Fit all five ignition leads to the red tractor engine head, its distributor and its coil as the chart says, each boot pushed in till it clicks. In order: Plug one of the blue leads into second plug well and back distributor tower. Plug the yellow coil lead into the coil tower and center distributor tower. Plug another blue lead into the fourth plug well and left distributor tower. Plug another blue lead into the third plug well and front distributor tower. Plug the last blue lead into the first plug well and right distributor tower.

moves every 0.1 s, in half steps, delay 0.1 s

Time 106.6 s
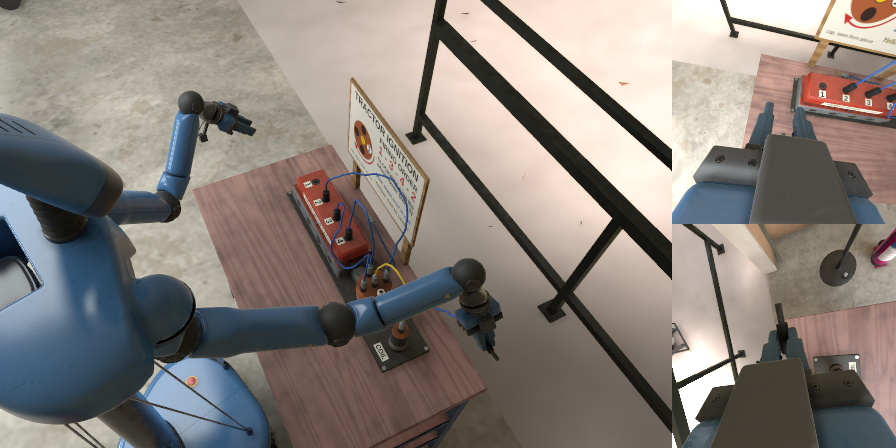C554 R600805374534588465411517457014e506781378 L442807565566570529540500408030e379819494

R503390480482488493500
R504390484482488493500
R506390486482490490500
R507388490483490489500
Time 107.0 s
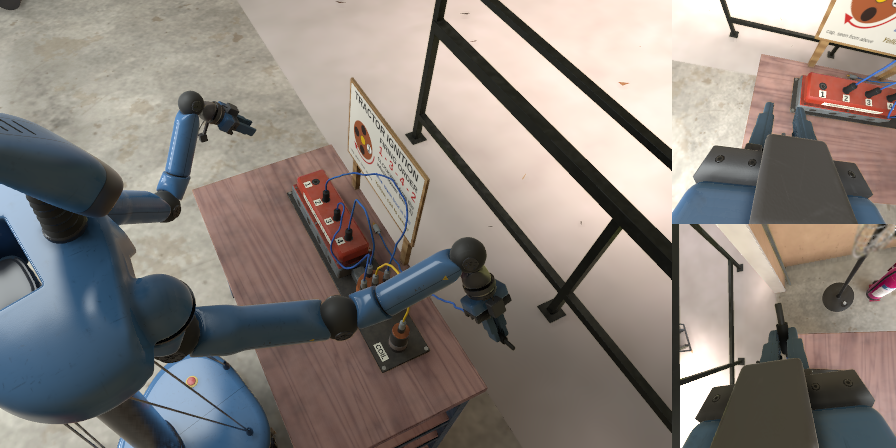C554 R600781370542580457417515447014e508775379 L442807565566570529540500408030e379819494

R508388494484488487500
R510390498486488489500
R510390501486488489500
R508388500486486486500
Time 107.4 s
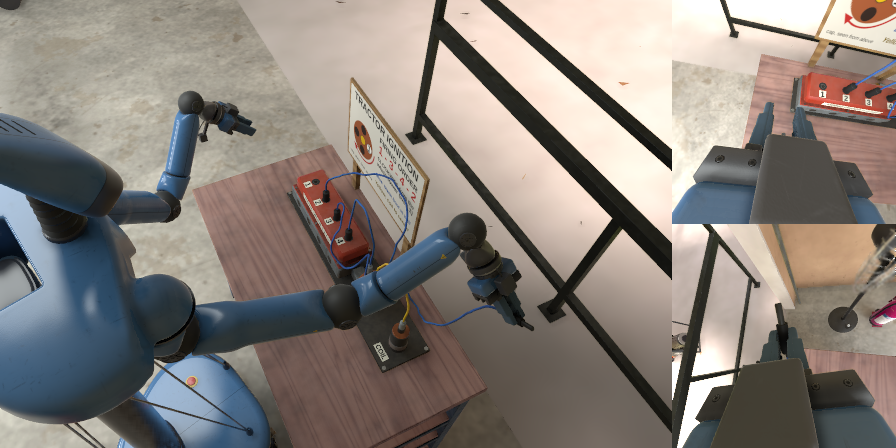C554 R602756369553570452423515438014e510766381 L442807565566570529540500408030e379819494

R506388500484486485500
R504388499483488486500
R500388500484488487500
R496388499483486486500
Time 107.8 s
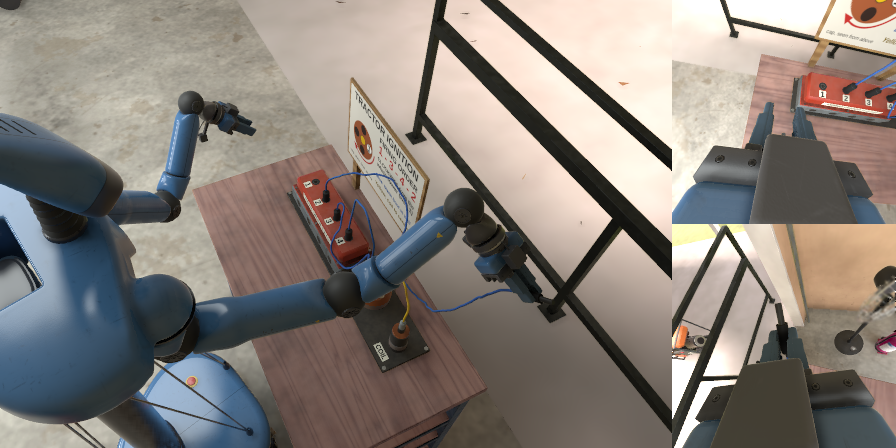C554 R604732369564558450432515429014e511755383 L442807565566570529540500408030e379819494

R487390496483486486500
R480392492481488487500
R467396488480490489500
R453404482480492492500
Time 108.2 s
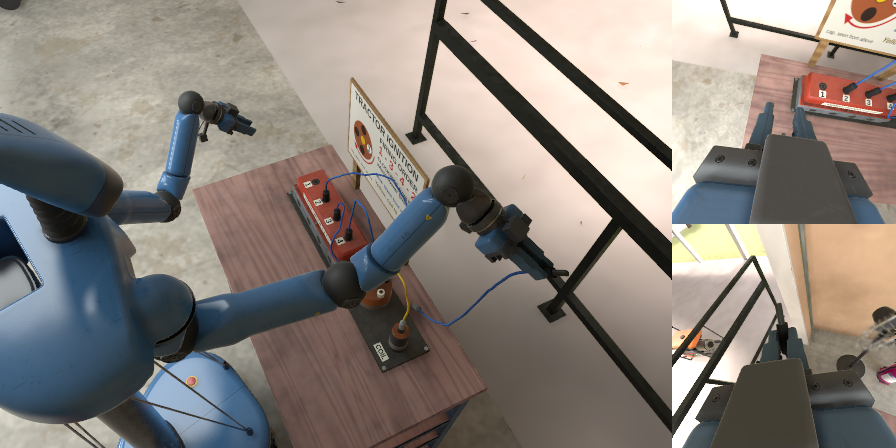C554 R600708368574544450440510420014e511746384 L442807565566570529540500408030e379819494

R439416477479494493500
R428430471480496495500
R418444467482498496500
R411458465482498499500
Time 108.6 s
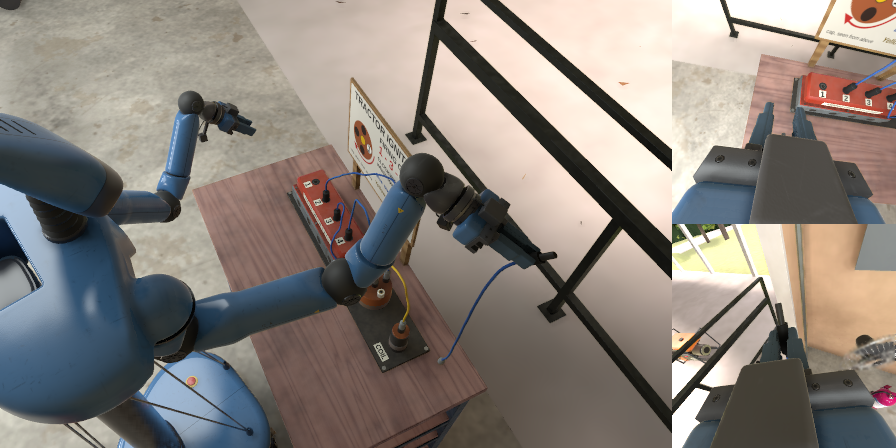C554 R586690362579532448445501417014e511745384 L442807565566570529540500408030e379819494

R406472464483500500500
R401484464484500499500
R398498467483500500500
R399508474482498502500
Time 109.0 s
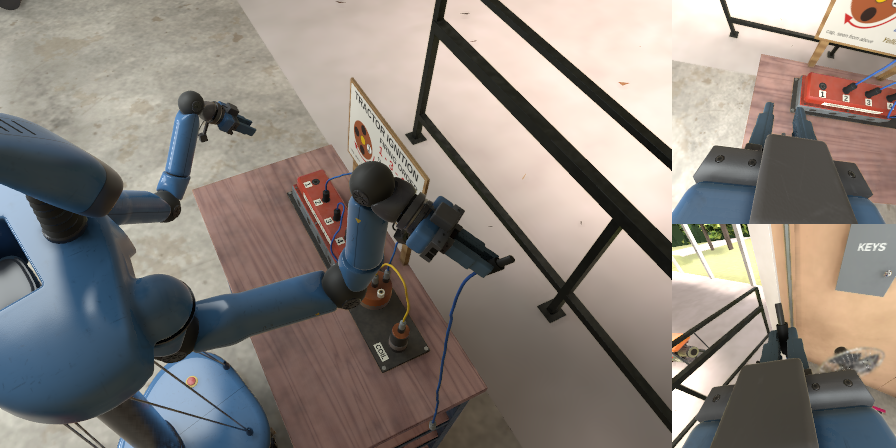C554 R565684355580524446446491416014e511749385 L442807565566570529540500408030e379819494

R402522485482496502500
R407534501480494503500
R417546522479492504500
R428554542480488506500
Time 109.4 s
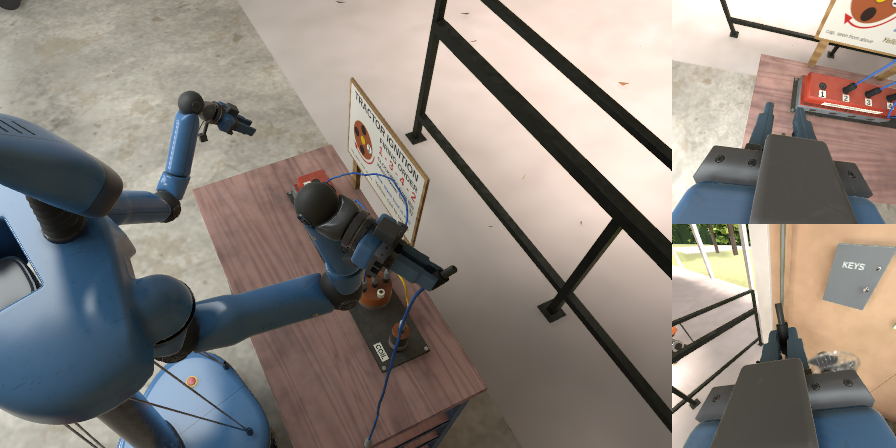C554 R544690353583516446450477416014e509757388 L442806565565570529540500408030e379819494

R441558560483484509500
R453562574485482510500
R461564582487482510500
R465564587489480511500
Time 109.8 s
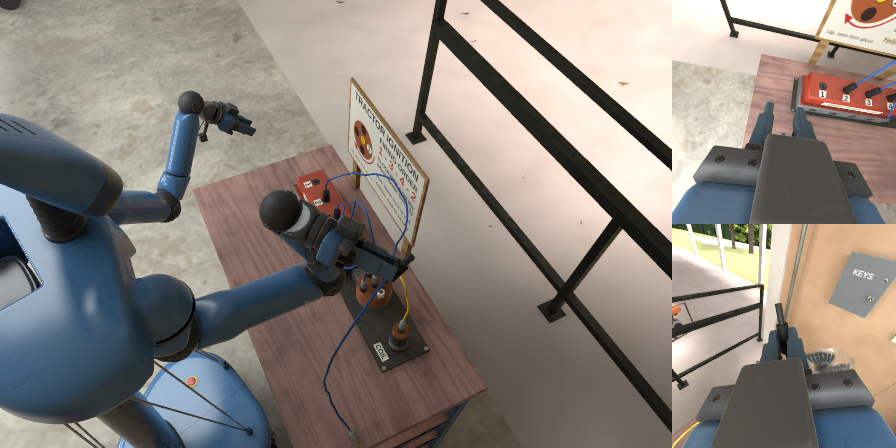C554 R531703367588514455462463415014e500769403 L442807565565570529540500408030e379819494

R467562585489480511500
R468562584490480513500
R468566584490480513500
R470568582489480511500
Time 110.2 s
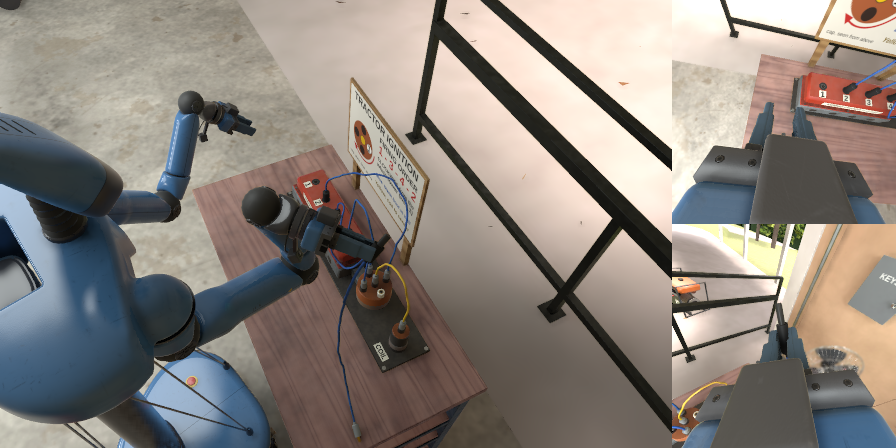C554 R524717386593519468479454414014e485782417 L442807565565570529540500408030e379819494

R468568581487480513500
R468570578487482513500
R468572578487482513500
R467574574487480513500
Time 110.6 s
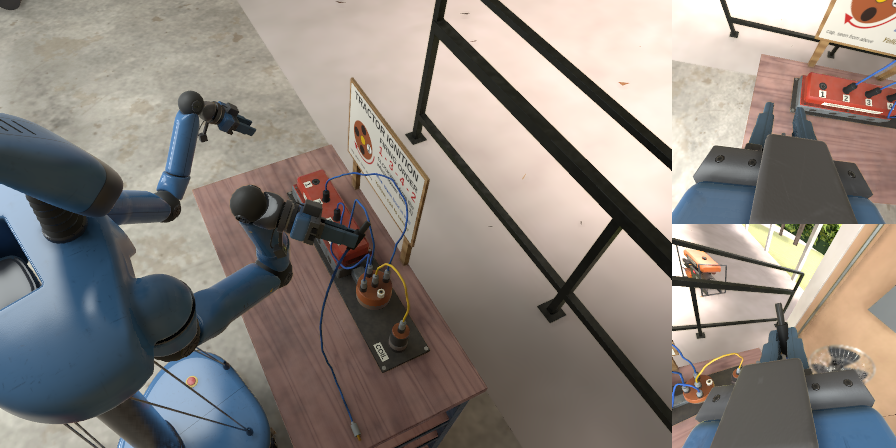C554 R516733404595525479496444417014e467796423 L441807565565570529540500408030e379819494

R464576571487480513500
R464576568486478511500
R462578567486478511500
R461580565489476511500
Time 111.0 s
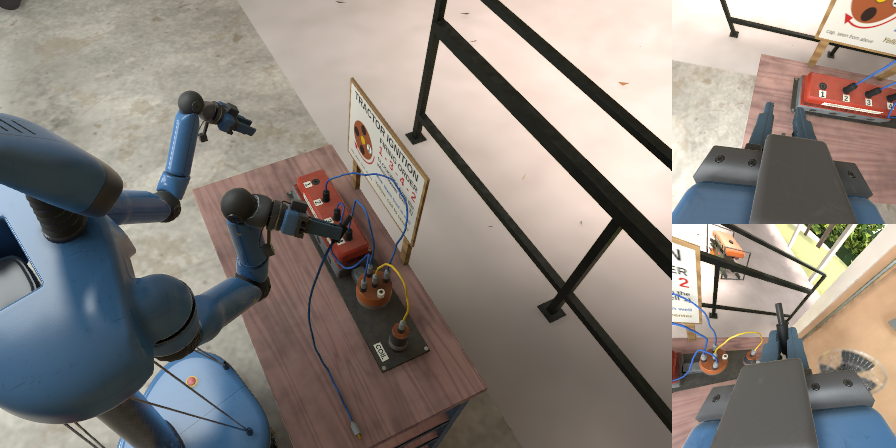C554 R508750420594532491514436424014e452809420 L441807565565570529540500408030e379819494

R461580565489476511500
R460580564487476510500
R458582563489474511500
R458584560487474513500
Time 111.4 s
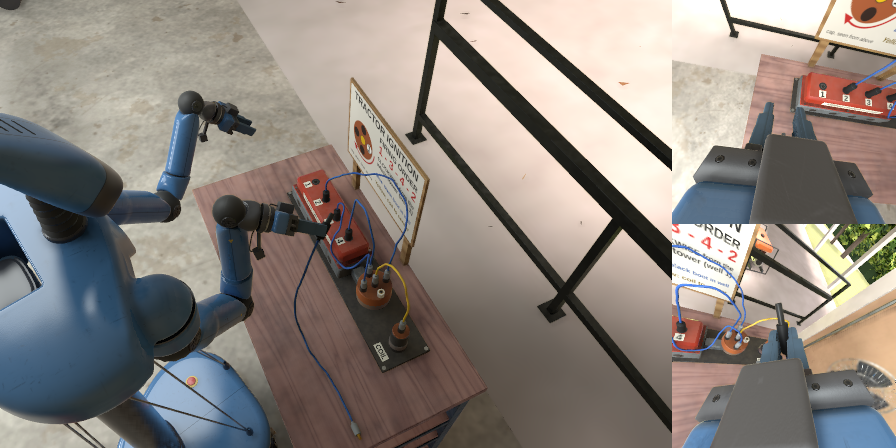C554 R499768434592539505532431435014e440821411 L441807565565570529540500408030e379819494

R457586558486476514500
R455586557487476516500
R454584556489476517500
R454586556487476516500
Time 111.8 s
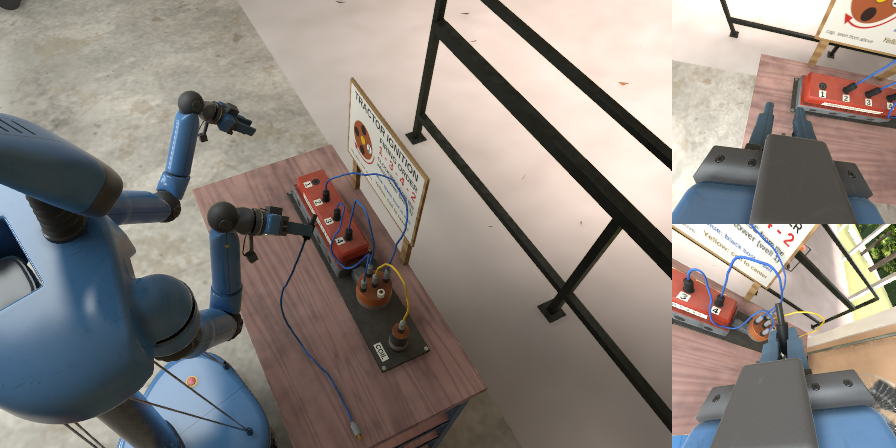C554 R489787447585550517551430450014e433828401 L441807565566570529540500408030e379819494

R454586556486474517500
R452586554487476519500
R454586553487476519500
R455586554487476519500
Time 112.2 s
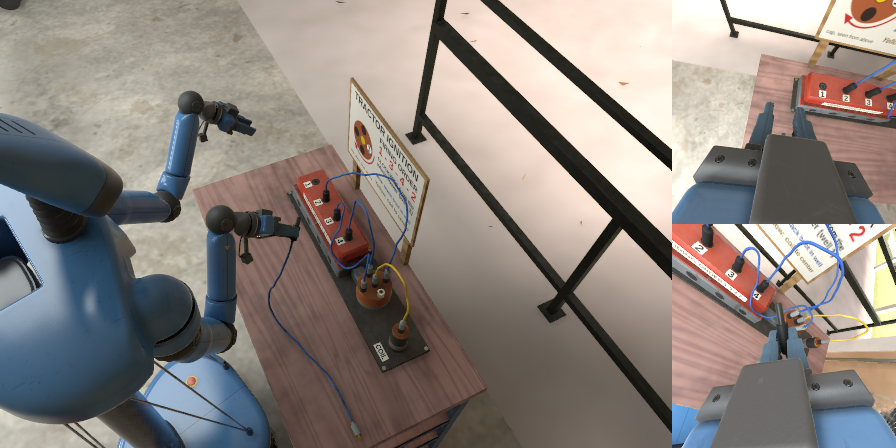C554 R479807460574562526567434468014e429832395 L441807565566570529540500408030e379819494

R454586556486476520500
R452586554486476520500
R452584554487476521500
R452584557487476521500
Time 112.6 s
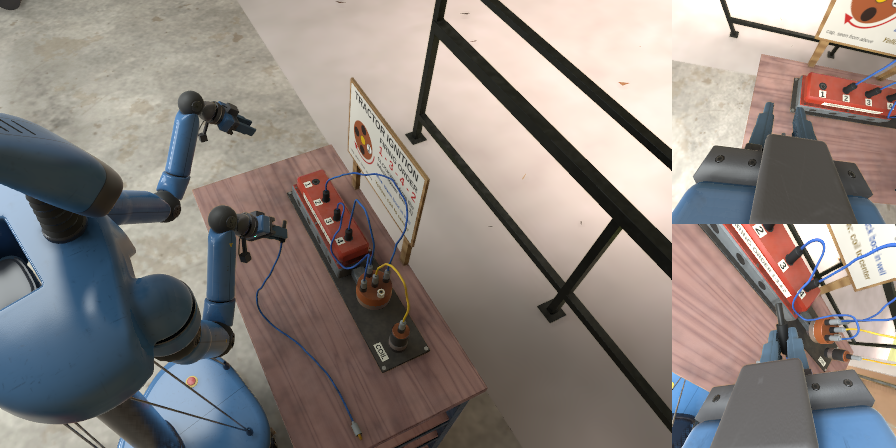C554 R469826472559575530581442488014e427833392 L441807565565570529540500408030e379819494

R452582560489474523500
R452580560489474523500
R451578561487474524500
R450576563487474524500
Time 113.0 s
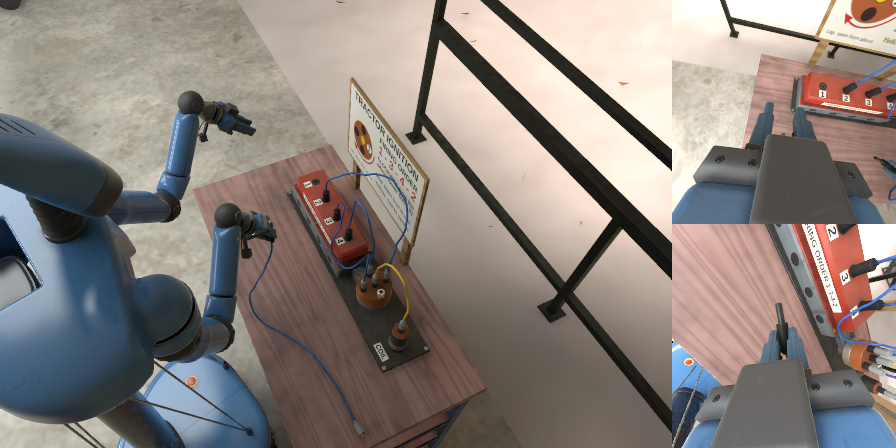C554 R458845485539587531590457509014e427832395 L441807565565570529540500408030e379819494

R451572564489474526500
R451568567489474526500
R453562568492474526500
R451560570492474526500
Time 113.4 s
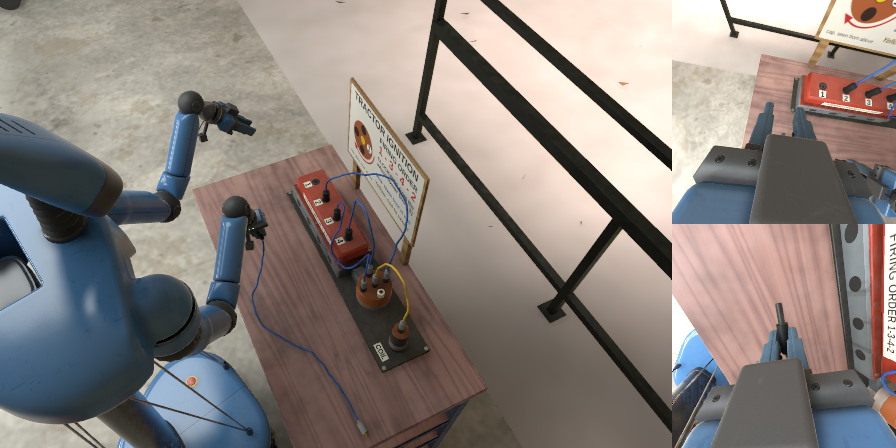C554 R446862499516595528592476530014e429827404 L441807565565570529540500408030e379819494

R453556568493476527500
R454552564495478526500
R464546551497482520500
R475536537499486513500
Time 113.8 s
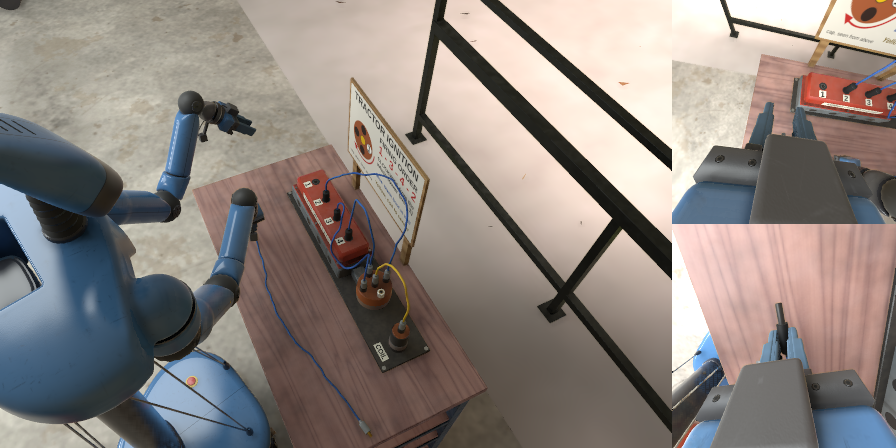C554 R436875513493597522588496547014e431816418 L441807565565570529540500408030e379819494

R489518520
R497502506501498501500
hold
hold
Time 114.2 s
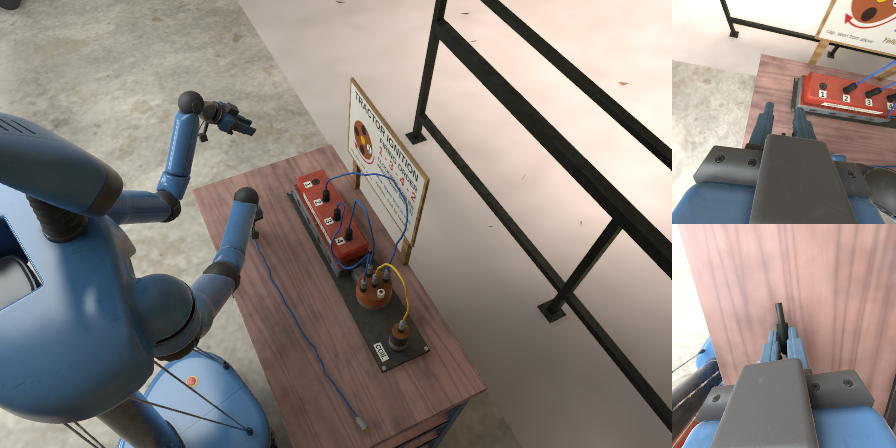C554 R433879516487597522586500551014e431810425 L441807565566570529540500408030e379819494

R501498501
R501500501
R499508501
R499516501
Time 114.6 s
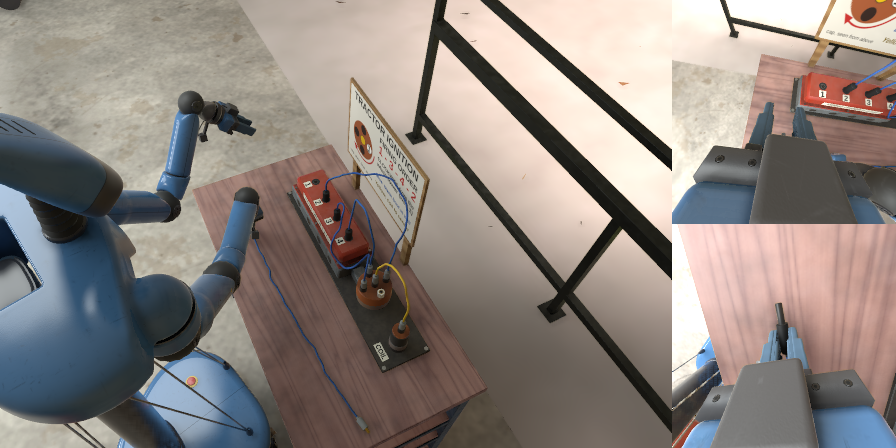C554 R433879516488597522586500551014e431810425 L441807565566570529540500408030e379819494

R499514501
R500508500
hold
hold
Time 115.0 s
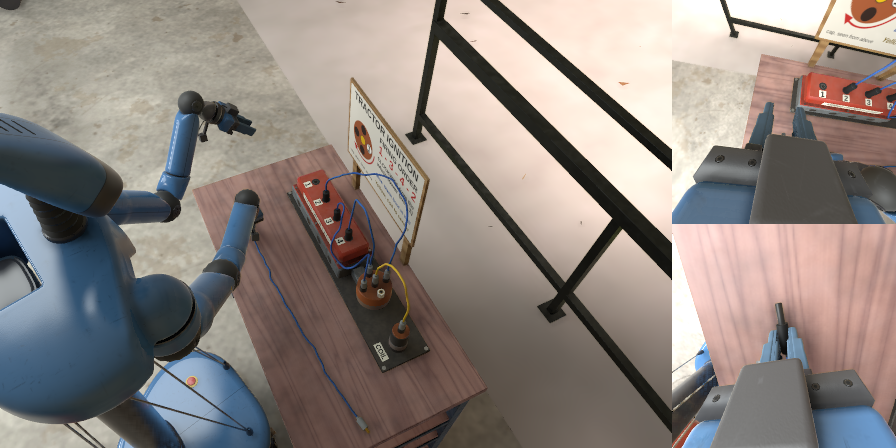C554 R433882516488597522586500551014e431809426 L441807565566570529540500408030e379819494

hold
R500500500499500501534 L499500499501502504500
L500502497503504508500
R500498500 L503508494506508514500
L501514490506512520500
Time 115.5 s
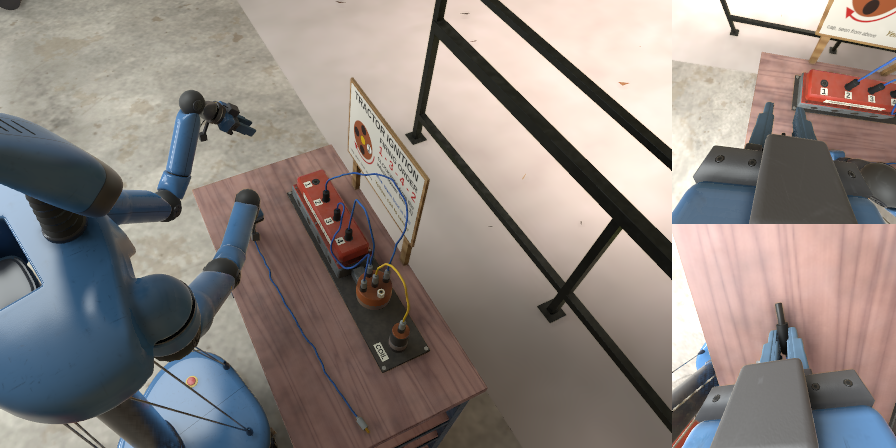C554 R433882517487597521586501551018e432808426 L442807564563572528538503408030e380819494

R499492499 L503522486507516524500
R500486497501500499500 L504530482509516525500
R504480493501500496500 L504536479509516528500
R508474486500500492500 L504540476509518528520
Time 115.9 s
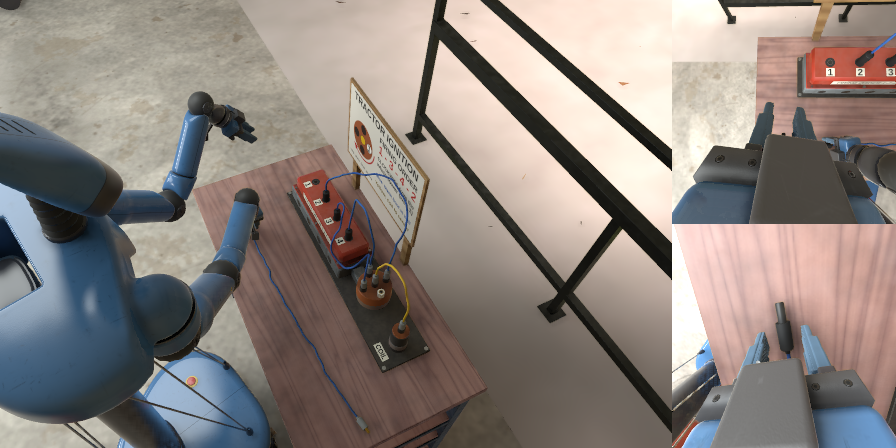C554 R433880516488597522586499551048e431810425 L442813561552581526525515404030e383818494

R515474467497500483500 L504544473509518528500
R524480447497502477500 L504548470510518527500
R535486428496502476497 L504550465510518527500
R543488411493500476500 L502552463509516528500
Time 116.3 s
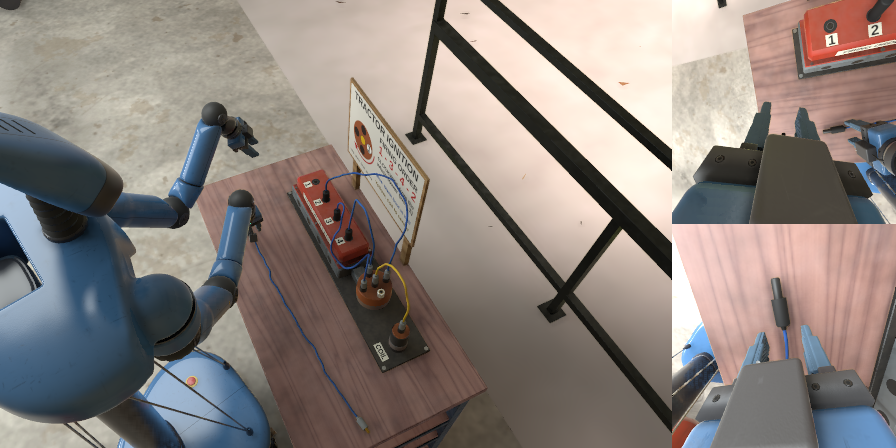C554 R438875507501598520586489550048e429817418 L443824555537589526507525403044e386820489

R546492402491500477500 L504552462509516528500
R547494401490502479500 L502552460509518528500
R549494399489502483500 L501552459509518528500
R549494399489500486500 L500552458510518527500
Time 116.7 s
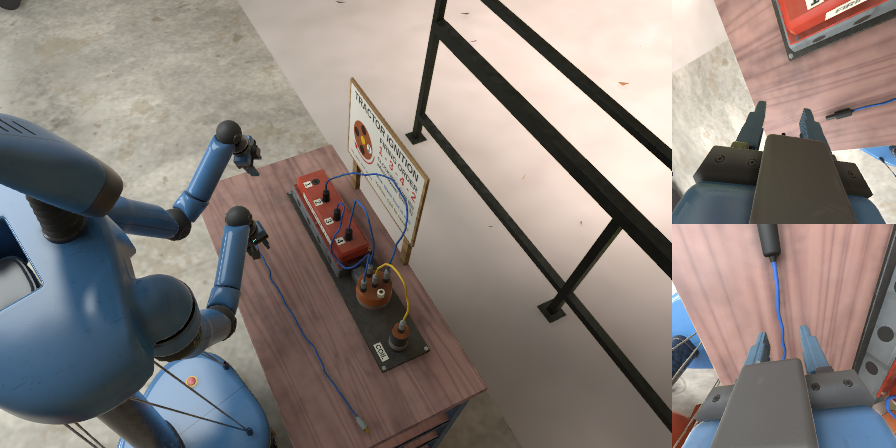C554 R448873486517597515583478550045e428828401 L444835547521594528488531406050e388824481

R550494401489500486500 L498550456510518527500
R550494401489502486500 L498546453509516528500
R550494401487502487500 L497544452509516528500
R550494401486500489500 L495542453509518528500
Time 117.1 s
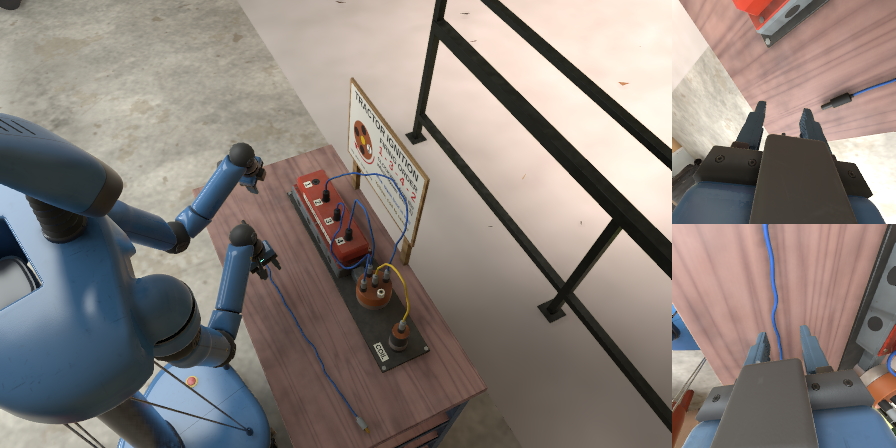C554 R459871464527596507581474552045e429835386 L444846537504594533469533411050e388828472

R551494402486500489500 L494540455509518528500
R551494402486502489500 L493536456509516528500
R553494403487502490500 L490534456507516527500
R553494403486500492500 L491530458509518525500
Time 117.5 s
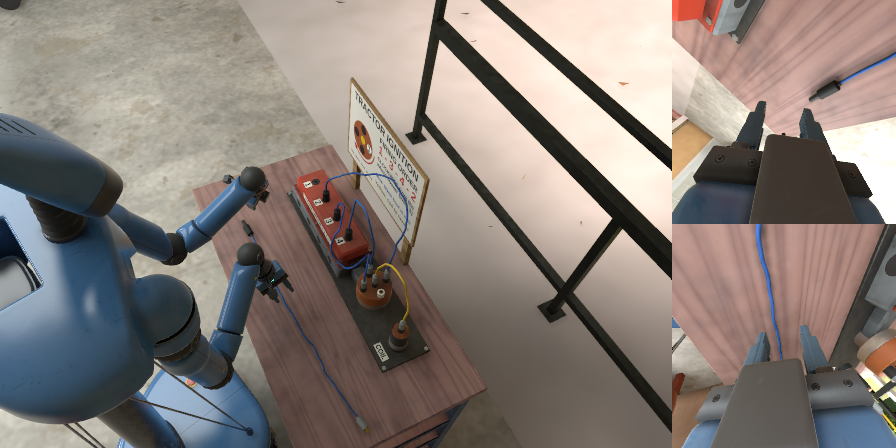C554 R470870443534594497580473554045e428838373 L442855527489591540450530419050e387831463

R553494403484500490500 L490528459510518527500
R553494403484502490500 L490526462509518528500
R553494403486502492500 L488522466509518528500
R554496405484500493500 L488520469509516528500
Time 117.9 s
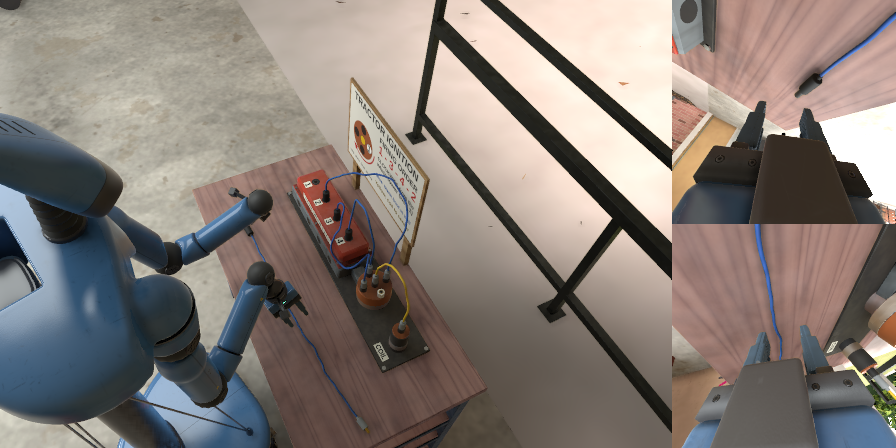C554 R481868422540591488578473556045e425839362 L440861518477584549434523429050e384833457

R556496406483500492500 L490520473509516528500
R557494405483502492500 L490518479509518528500
R557494405483502494500 L490518485509518525500
R557496405480502495500 L491518489509516525500
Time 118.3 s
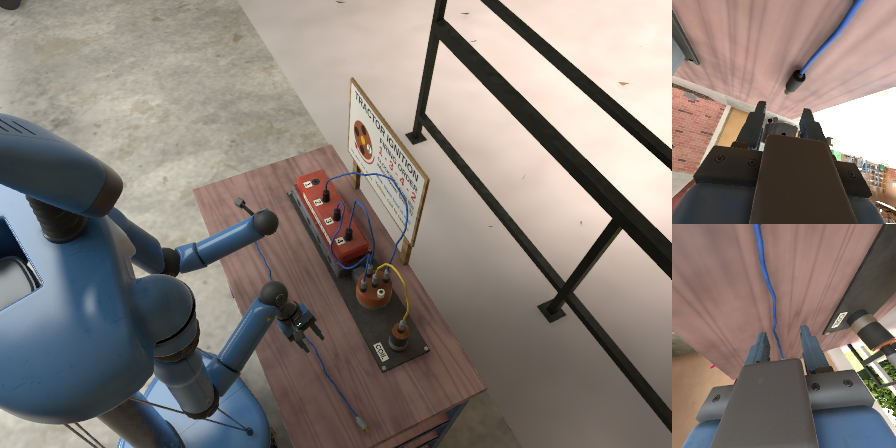C554 R494867400544587477577476559045e421839355 L438865512467574558421512440050e383834452

R557496408480502495500 L493520496507514524500
R559496406480502495500 L494520500504512518500
R560498405477504495500 L494518503503508511500
R559500406473504496500 L496516504503504506500
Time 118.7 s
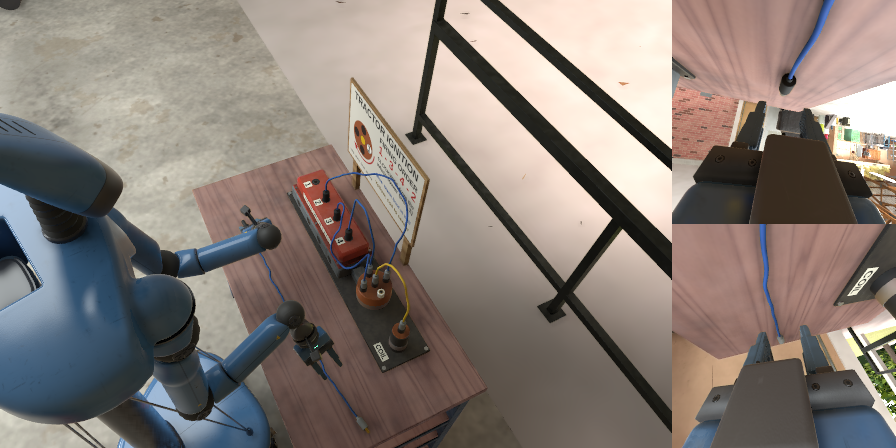C554 R506867380546581464578483560045e418839354 L436870512462565565414501448050e382835450

R557502410472504497500 L497512503
R554506416470504499500 L499506501
R547514429470504499500
R538518444476504499500
